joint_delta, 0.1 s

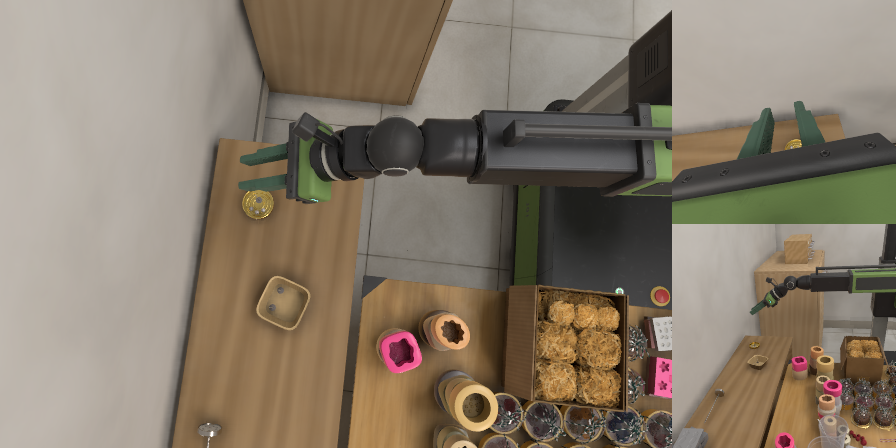R joints 85 162 0 -35 0, 124 -888 220, 7 -81 -58, -100 -8 0, 30. Torso joints 368. Camera 314 -737 964, -17 -1 -99, -11 99 1

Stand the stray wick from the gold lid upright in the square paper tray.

T472
